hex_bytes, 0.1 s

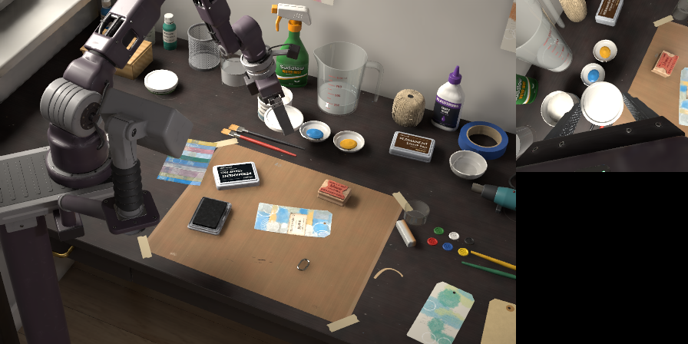R 87 1209 1501, 34 94 9, 24 1 -97, 91. Camera 1297, 2 68 73, 100 -3 0

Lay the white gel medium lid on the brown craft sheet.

7F091A81C7C380289E3BF
